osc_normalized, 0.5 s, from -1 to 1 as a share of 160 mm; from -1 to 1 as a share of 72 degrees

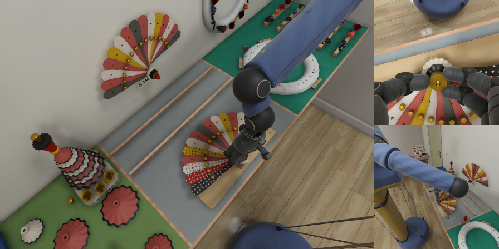R 473 -157 847, 1 0 -100, 31 95 0, 16, tips 0 -21 158, 15 18 160, -15 18 160. Base. Camera 377 166 1590, 40 -32 -86, -72 -69 -8

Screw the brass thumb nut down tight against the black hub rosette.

[-0.014, 0.008, -0.001, 0.002, -0.003, -0.716, 0.98, 0.000, 0.000, 0.000, 0.000, 0.000, 0.000, 0.000, 0.000, 0.000, 0.000, 0.000, 0.000]
